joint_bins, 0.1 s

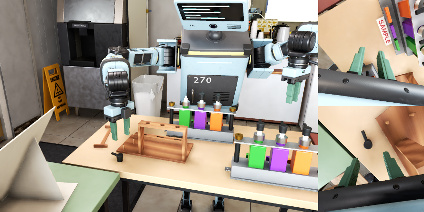R joints 127 41 -105 62 101 -85 -37, 634 -378 114, 0 1 -100, -82 57 1, 50. L joints 152 37 -116 85 -64 89 84, 560 250 251, 0 0 -100, 68 -73 0, 27. Torso joints 383. Base. Camera 1577 -140 576, -94 -9 -34, -10 100 0

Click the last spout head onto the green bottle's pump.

123 126 128 123 128 131 120 117 128 128 128 128 128 128 128 62 128 128 128 128
